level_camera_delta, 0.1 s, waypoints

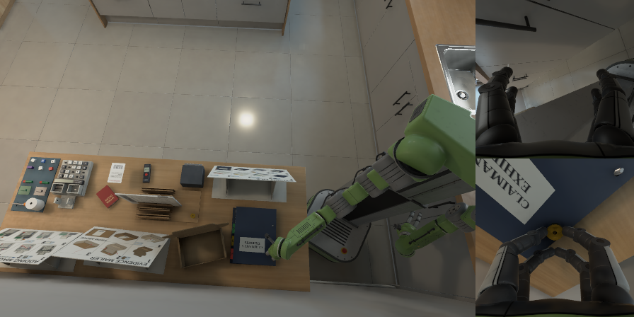R 192 1378 40, 0 100 0, 72 0 69, 20, tips 18 -17 146, 18 18 146, -18 6 142, -18 -7 142. L 979 1500 204, 54 57 61, -33 82 -47, 126, tips 19 74 147, 18 -74 146, -18 -74 147, -18 74 147. Base. Camera 2199, 0 93 36, 100 0 0

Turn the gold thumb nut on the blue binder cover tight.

R490500496500561500485t500516493i500476490m500490495r500510496 L501500500t500500500i500500500m500500500r500500499 B501500500
